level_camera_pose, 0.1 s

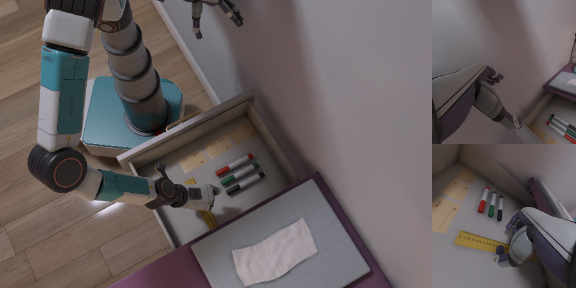R -44 1456 328, 4 100 -2, 98 -4 17, 22, tips 16 19 106, 17 76 105, 6 36 87, -9 31 79, -18 32 70. L 6 1132 715, 33 77 -55, -94 32 -12, 93, tips 15 10 122, 21 -103 119, 4 -105 123, -13 -106 119, -28 -102 98. Camera 2108, 0 95 33, 100 0 0
R489864332504600498598496517022t500500500i500500500m500500500r500500500l500500500 L502783429533577445406532488093t500500500i500500500m500500500r500500500l500500500

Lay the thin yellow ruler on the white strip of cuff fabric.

R491868327505600497594497533021r500500499l501500500
